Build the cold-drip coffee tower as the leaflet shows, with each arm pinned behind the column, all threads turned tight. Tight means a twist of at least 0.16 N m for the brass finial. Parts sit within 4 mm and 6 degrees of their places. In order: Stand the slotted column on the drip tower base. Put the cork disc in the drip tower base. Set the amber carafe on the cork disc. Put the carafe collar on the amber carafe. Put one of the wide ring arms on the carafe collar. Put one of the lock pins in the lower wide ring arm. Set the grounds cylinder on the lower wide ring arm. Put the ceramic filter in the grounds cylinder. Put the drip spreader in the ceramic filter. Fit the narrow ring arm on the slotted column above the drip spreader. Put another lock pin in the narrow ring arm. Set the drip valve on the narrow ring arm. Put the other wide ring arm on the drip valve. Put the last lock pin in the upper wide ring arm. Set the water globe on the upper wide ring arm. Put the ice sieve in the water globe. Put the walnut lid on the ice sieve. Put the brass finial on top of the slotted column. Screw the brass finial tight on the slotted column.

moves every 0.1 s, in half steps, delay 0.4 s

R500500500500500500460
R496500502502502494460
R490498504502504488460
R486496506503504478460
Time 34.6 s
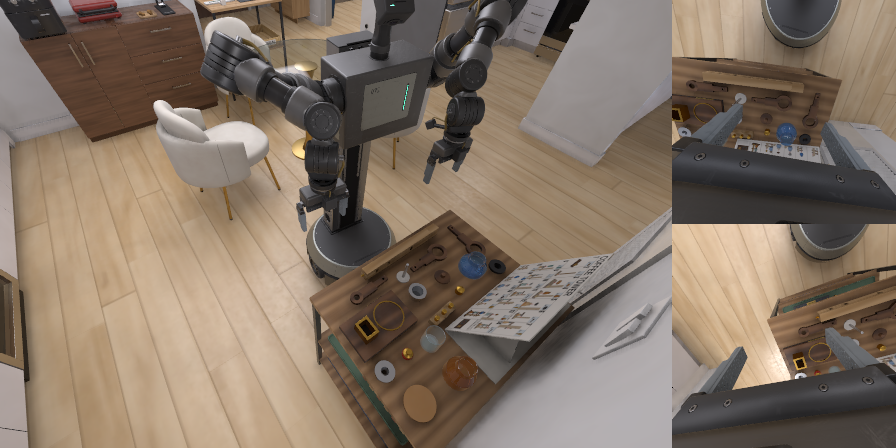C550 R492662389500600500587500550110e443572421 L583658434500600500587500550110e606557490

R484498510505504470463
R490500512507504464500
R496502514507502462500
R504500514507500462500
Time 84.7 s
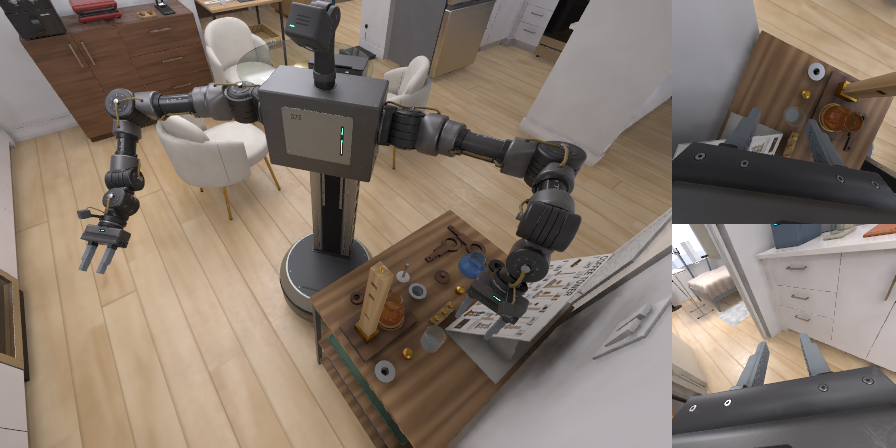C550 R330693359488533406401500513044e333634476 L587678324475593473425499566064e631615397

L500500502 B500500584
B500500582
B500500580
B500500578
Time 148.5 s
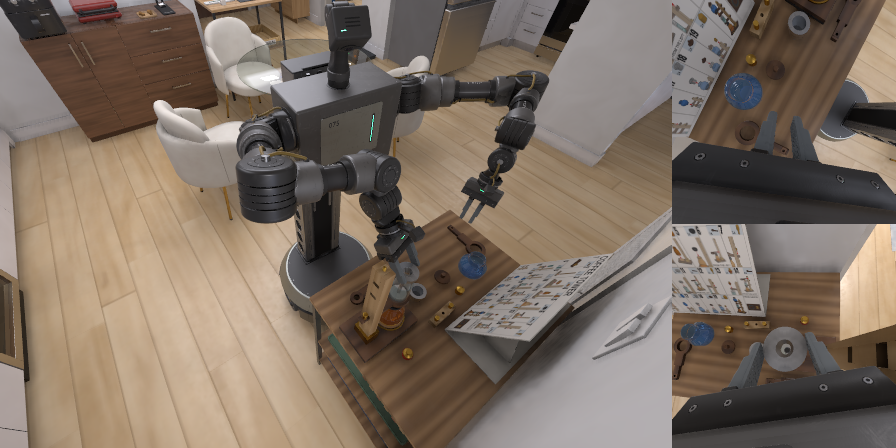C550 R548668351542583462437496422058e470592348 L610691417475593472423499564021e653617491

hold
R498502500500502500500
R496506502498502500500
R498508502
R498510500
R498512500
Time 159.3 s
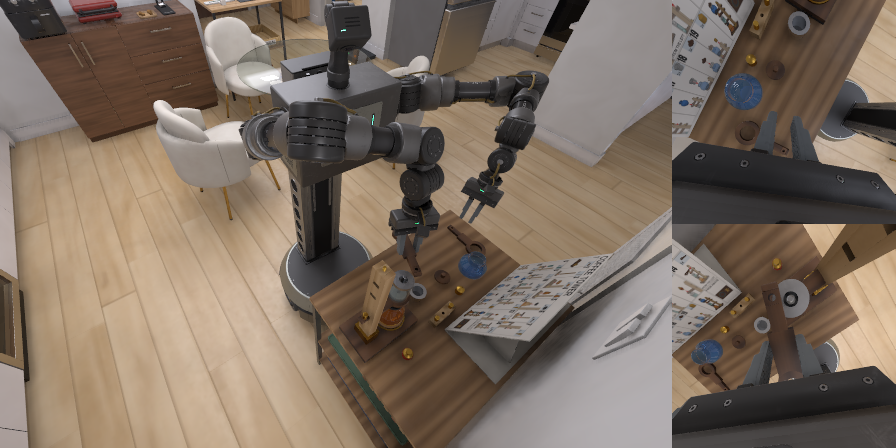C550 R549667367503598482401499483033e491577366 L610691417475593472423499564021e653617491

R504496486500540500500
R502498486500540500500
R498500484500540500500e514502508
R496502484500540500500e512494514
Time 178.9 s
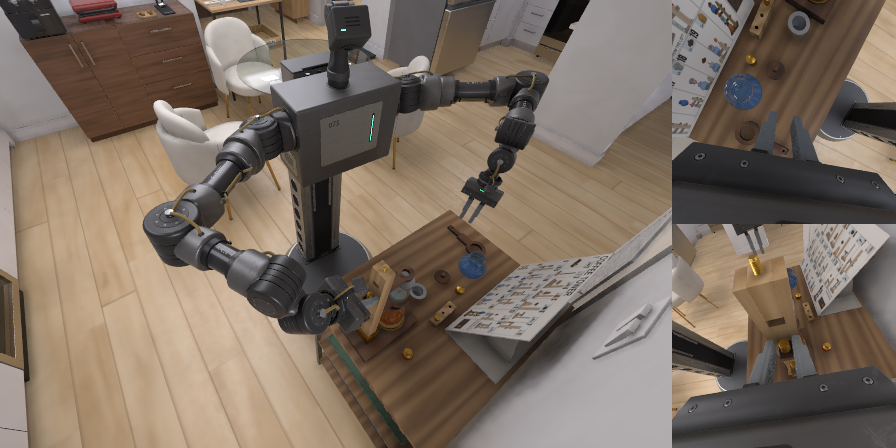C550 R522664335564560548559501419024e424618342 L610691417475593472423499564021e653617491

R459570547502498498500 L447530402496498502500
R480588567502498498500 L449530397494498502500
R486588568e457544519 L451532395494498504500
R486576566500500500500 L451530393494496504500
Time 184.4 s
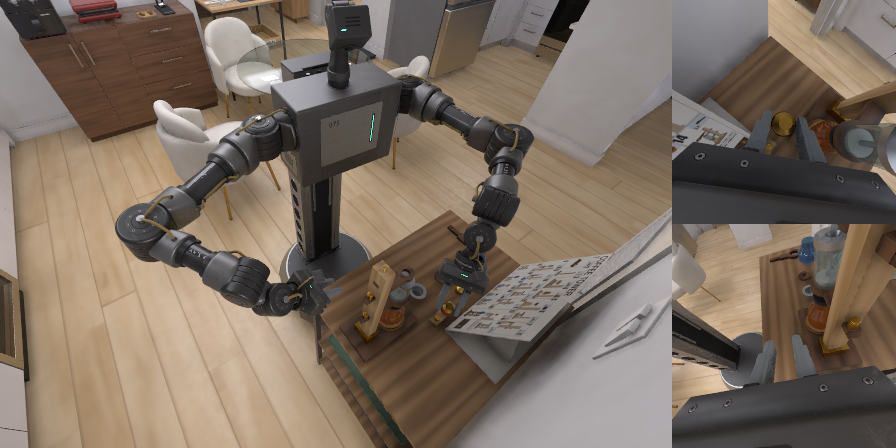C550 R502689353564560548559501419024e401630351 L575687337476582447409500541034e619623428

L433422534500462500500e423394480
L421444524502466500500e401394477
L420478510502472500500e401426475
L434504500500480500500e415454479
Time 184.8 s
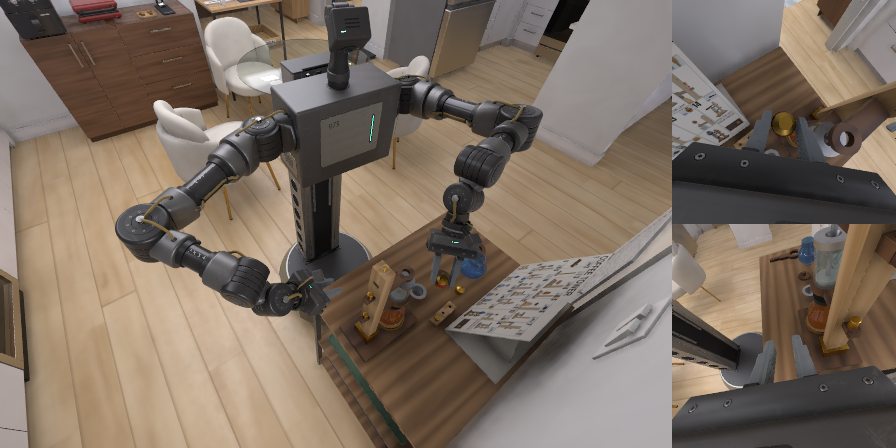C550 R502689353564559548559501419024e401630351 L566667346489582443402499518034e617609428

L462524497e447486482
L484528498e478504489
L498520500500500502500
hold
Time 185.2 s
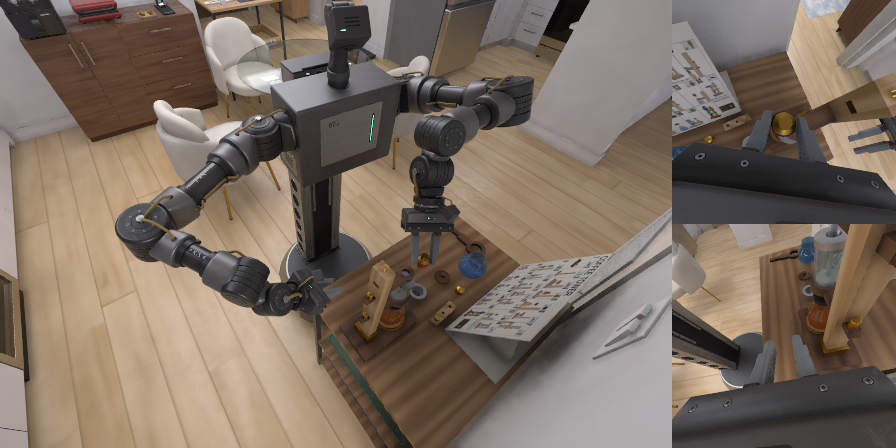C550 R501689353565559548559501419024e402630351 L552655351502582443400499494034e600590424

hold
hold
hold
hold
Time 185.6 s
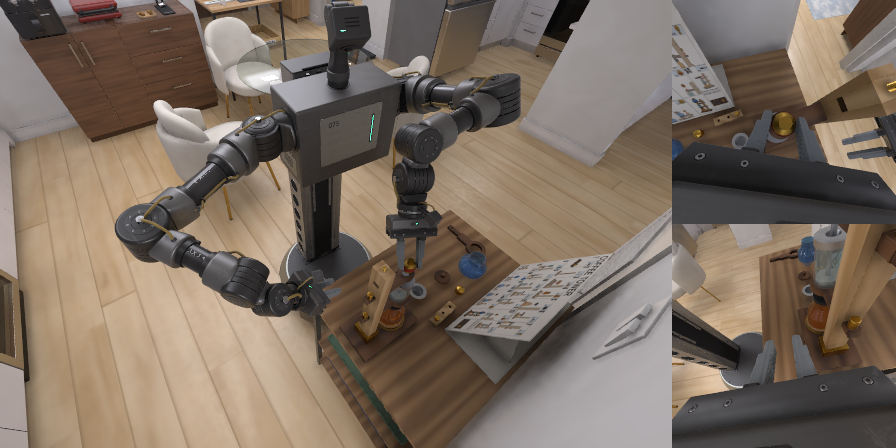C550 R501689353564559548559501419024e401630351 L546660351505582443401499490034e593589421

hold
hold
hold
L500504502
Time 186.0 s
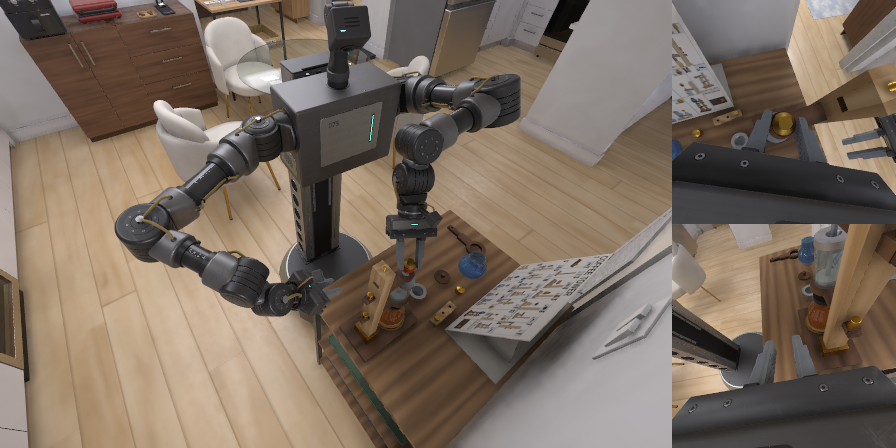C550 R501689353565559548559501419024e401630351 L546660351505582443401498490034e593589421

L500508502
L500510502
L500510500
L498510500
L498510502
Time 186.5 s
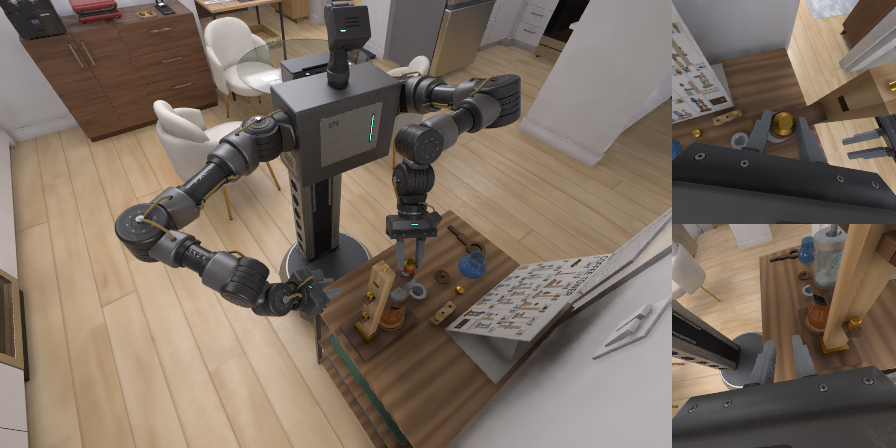C550 R501689353565559548559501419024e401630351 L546661351504582443401498490034e593589421

L500510502
L500510502
L502508500
L500508500
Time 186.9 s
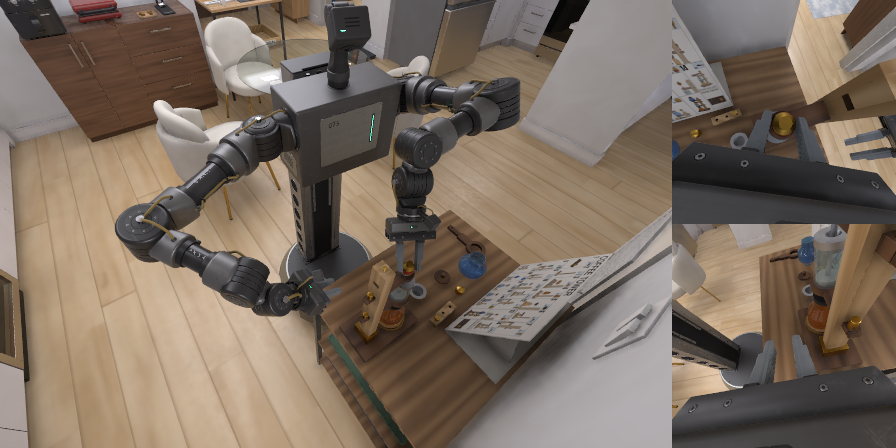C550 R501689353564560548559501419024e401630351 L546663351504582443401498490034e593591421

L500510500500498500500
L500510502
hold
hold
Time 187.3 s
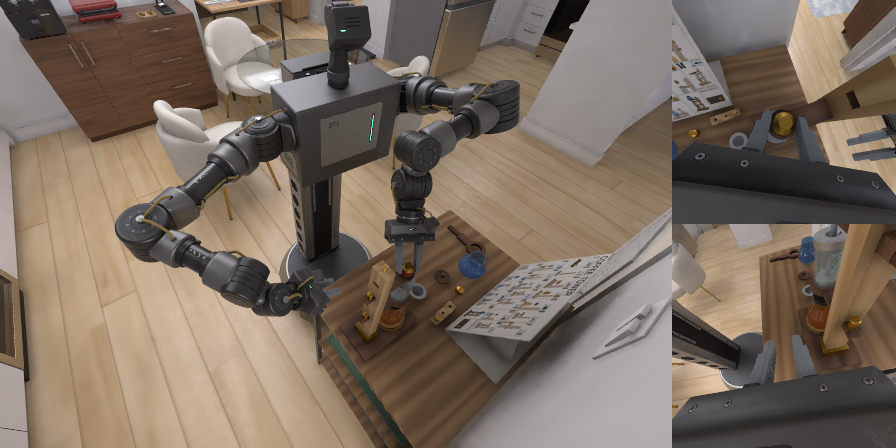C550 R502689353564560548559501419024e401630351 L546665351504582443401498490034e593592420

hold
L500502500502500500510
hold
L500500500
hold
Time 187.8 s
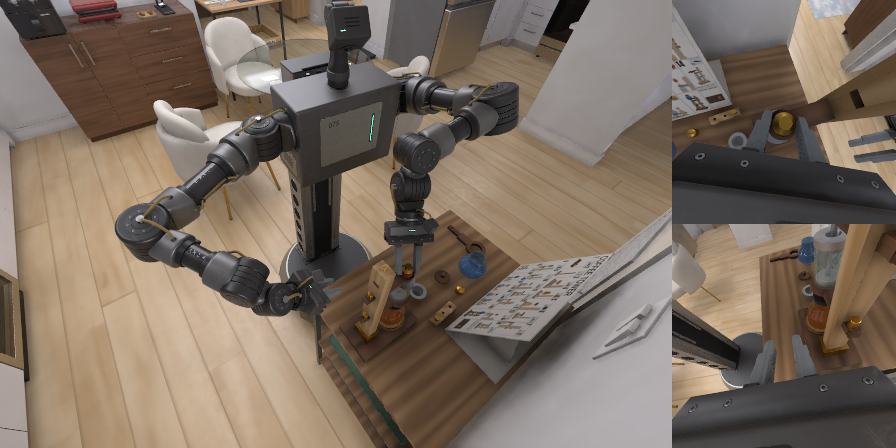C550 R501689353565560548559501419024e401630351 L546667351505582442401498489034e593593420

hold
hold
hold
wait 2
L500480514
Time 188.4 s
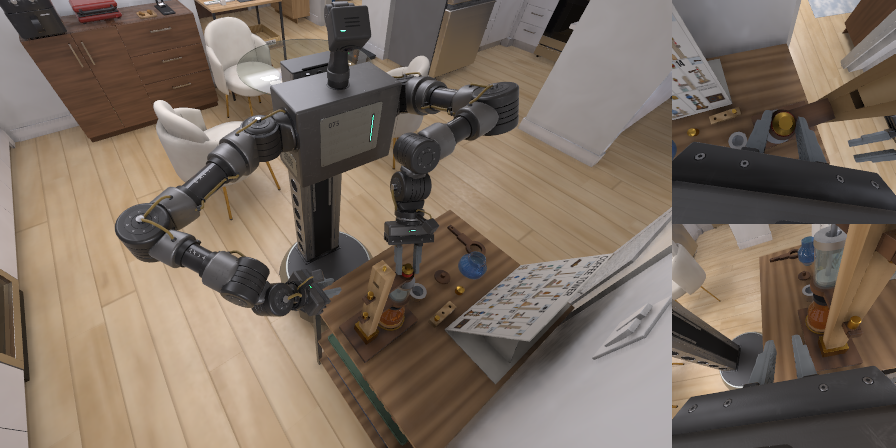C550 R501689353564560548559501419024e401630351 L546666351505582443401498489039e593593420

L499462528500500500509
L501454542500490500500e491440524
L506458550502480500500e475428527
L509472548502470500500e459428523
L513488542504462500500e447436520
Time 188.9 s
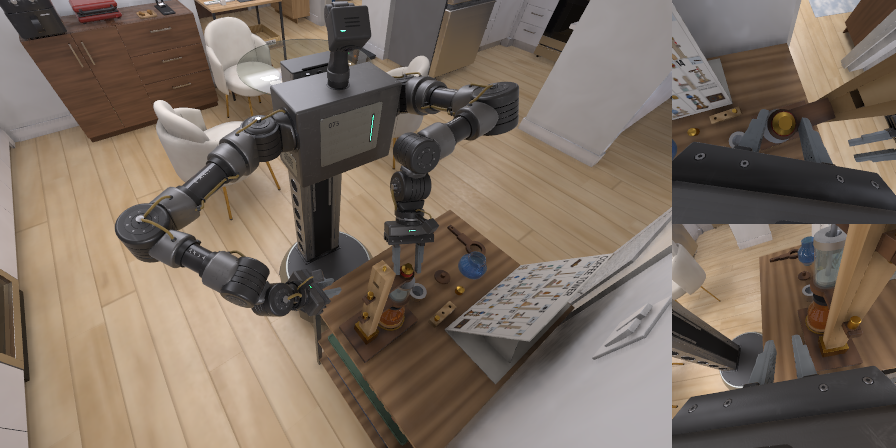C550 R501689353564559548559501419024e401630351 L546666352505582443401498489044e593592420

L515498538504460500500e440446516
L515500540504460502500e442454516
L513498542504458502500e446460516
L513496542504458502500e445462518
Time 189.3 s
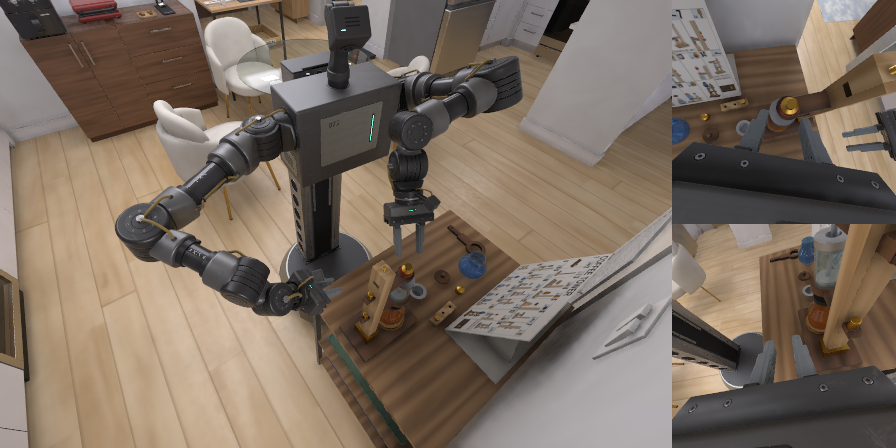C550 R501689353564560548559501419024e401630351 L547658361511582444403498477046e590580425

L513498542504460502500e451468517
L513498542502460502500e462478511
L515498542502458502500e466484509
L515498542502458502500e464480513
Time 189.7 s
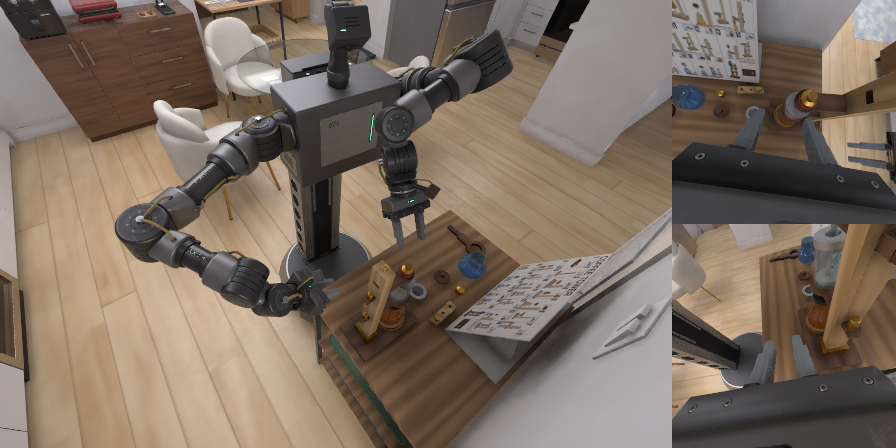C550 R501689353564559548559501419024e401630351 L550657369526584452413498451053e578570428

L513498540504460502500e468482513
L511498540504460502500
L511498538502460504500e484494502
L513500536502460502500e486494504
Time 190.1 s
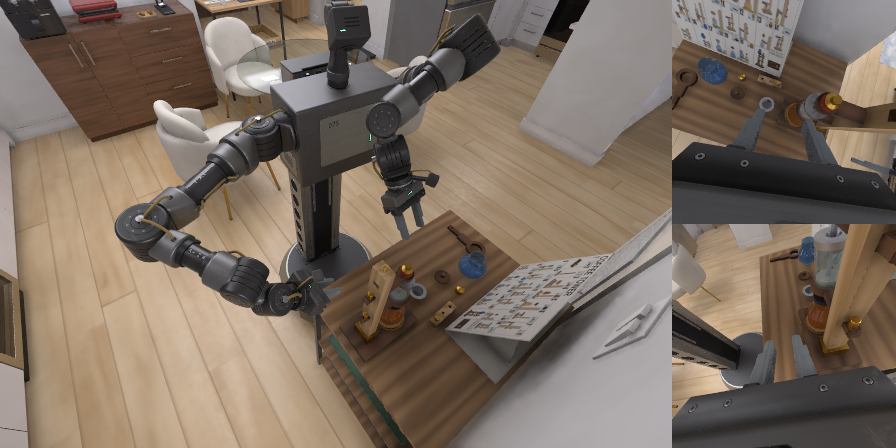C550 R501689353565559548559501419024e401630351 L552657376536585461428498431053e570565431

L515500536502460502500e490496502
L513500536502460502500
L513498532500458502500e498498500
L513500532500458502500e498498502
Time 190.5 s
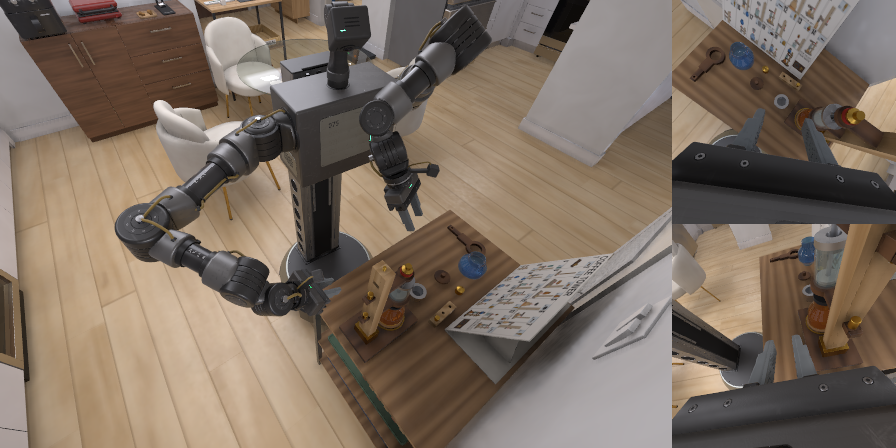C550 R501689353565559548559501419024e401630351 L555656385544586475454498411053e565562432

L515502530500460502500e502500500
L513502530500460502500e502500502
L513502526500460502500e498496504
L515502526500460502500e500496504
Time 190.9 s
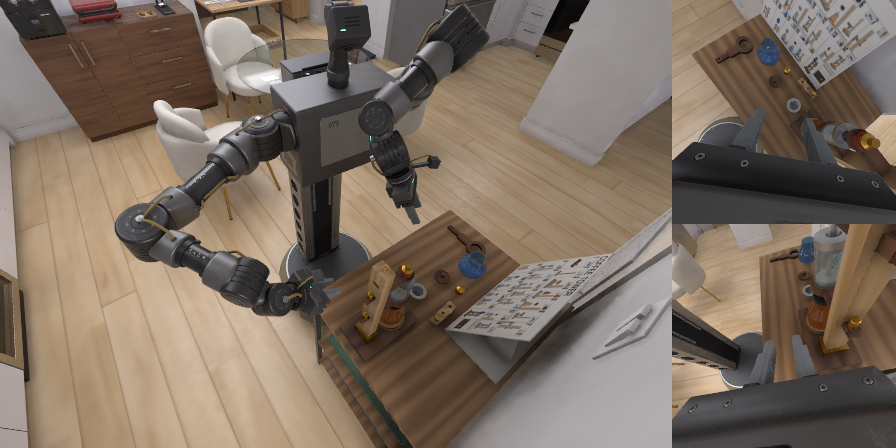C550 R501689353565559548559501419024e401630351 L557656391548587488477499403053e564561433

L515502526500460502500
L515502524500458502500
L515502522500458502500e508500500
L515504520500460502500e504498504
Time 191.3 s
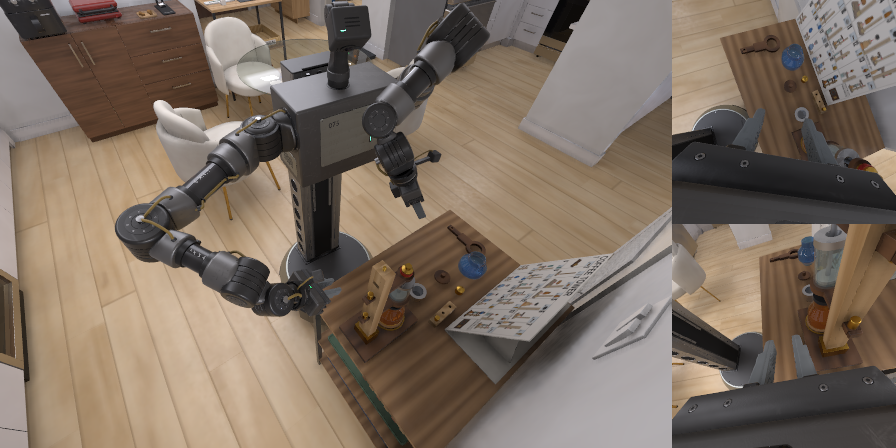C550 R502689353564560548559501419024e401630351 L560657398548588503510498400053e564561433

L515504520500460500500
L515508520500460502500
L521512517500460502500
L525516517500460502500
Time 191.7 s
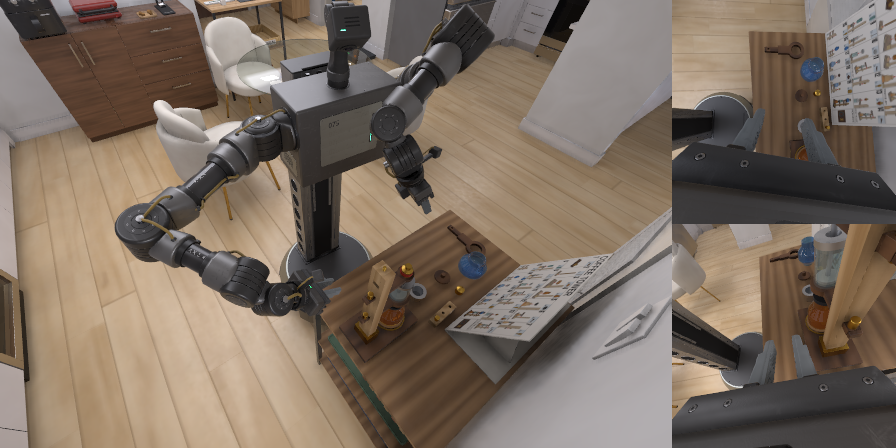C550 R501689353565560548559501419024e401630351 L562657402544588515535498406053e566561433

L529522519500460500500
L531526521500460500500
L535532523498460502500
L539538523498458502500e572528500
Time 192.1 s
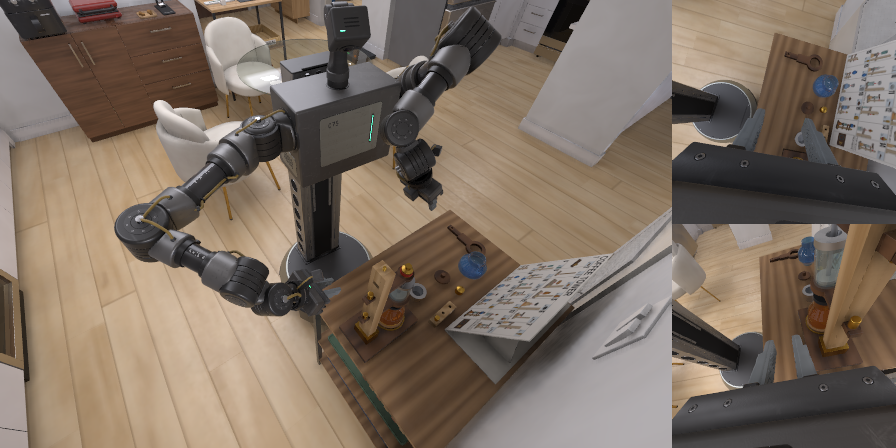C550 R501689353565559548559501419024e401630351 L566659406537589528562499422053e572563432

L543544523498458502500
L545548523498460502500
L549554523496460502500
L555558522496460500500
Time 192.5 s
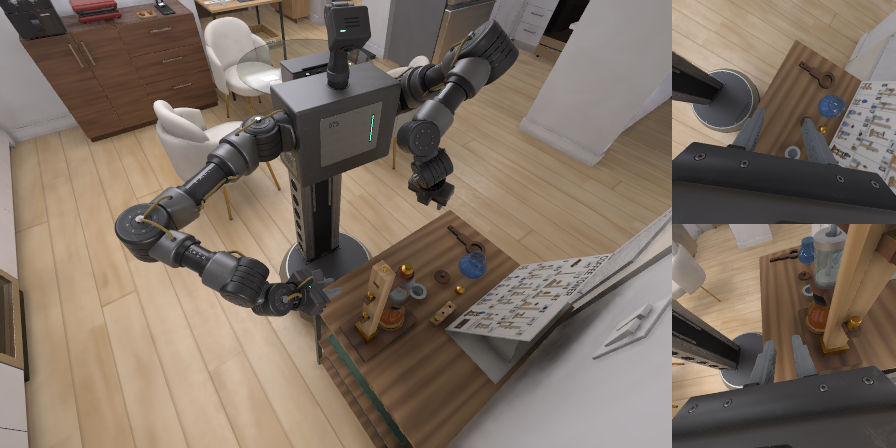C550 R501689353565559548559501419024e401630351 L571663410528589536580499440053e584568431

L561564524496460500500
L563570524496460502500
L567578526496460502500
L571582526496462500500
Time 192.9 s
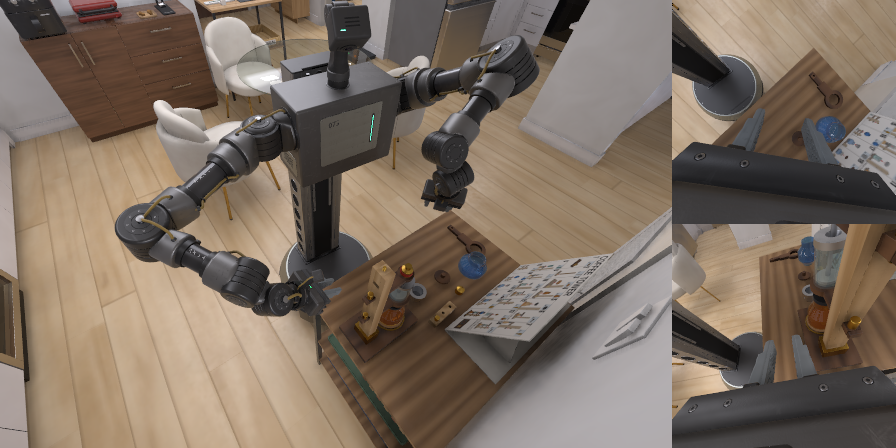C550 R501689353565560548559501419024e401630351 L580672414516590541594499465053e600576432

L575586526496462498500
L573584522494464500500e577578546
L575586524494462500500e576588552
L575586524494464498500e566582554
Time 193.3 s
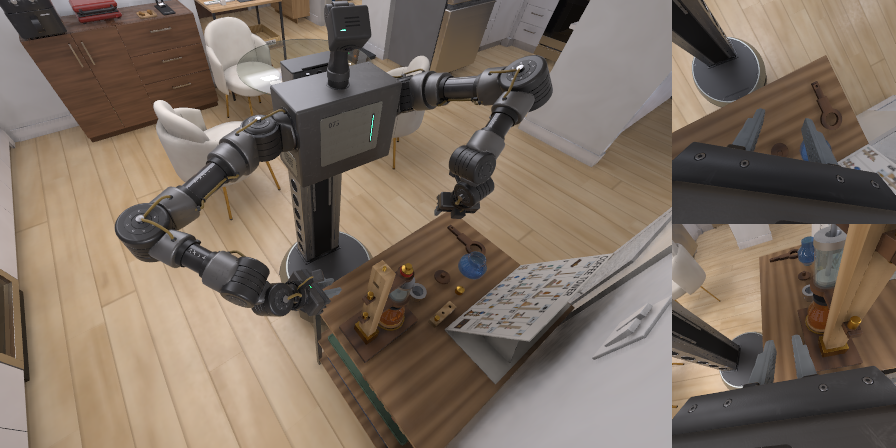C550 R502689353565560548559501419024e401630351 L594688420502591541600500496053e617588437

L575586524496464498500e558584556
L573582522496466498500
L565574520496468498500
L555562516496474496500e525560539
